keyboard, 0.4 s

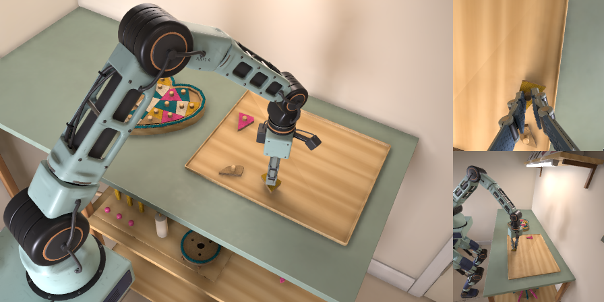R 152 912 717, 0 100 0, -19 0 -98, 13. Base. Camera 974, 3 75 66, 100 -4 0

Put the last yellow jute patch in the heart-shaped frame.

> a39 r35 w34 q19 x13
